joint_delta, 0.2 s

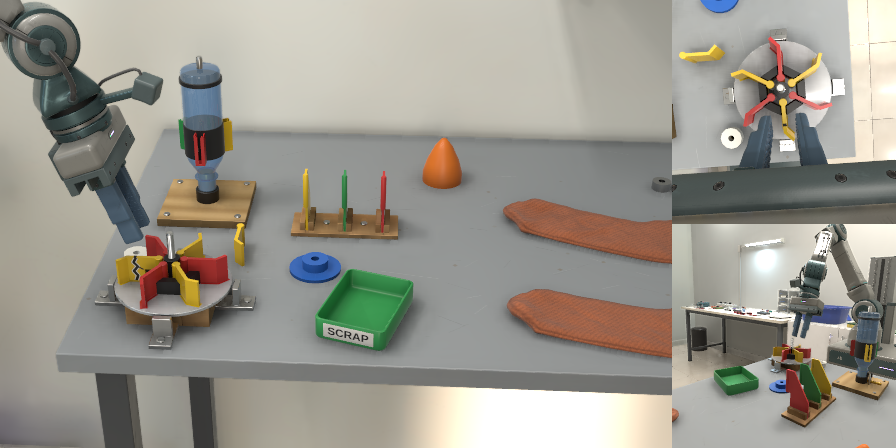R joints 90 27 87 132 -48 34 -151, 458 -95 102, 34 0 -94, 2 -100 1, 22. Torso joints 376. Camera 751 -1093 678, -6 87 -49, 100 7 0

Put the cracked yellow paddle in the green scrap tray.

R481499475505487486510500
